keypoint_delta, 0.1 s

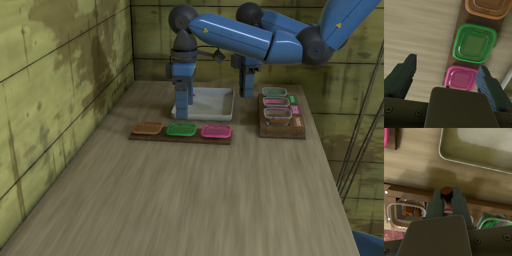R 158 433 1338, 0 100 0, -28 0 96, 16. L -21 413 1158, 0 100 0, 12 0 99, 94. Base. Camera 520, 0 38 93, 100 1 0

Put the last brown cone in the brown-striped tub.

R534499463500500503505501495 L500500500 B500500500
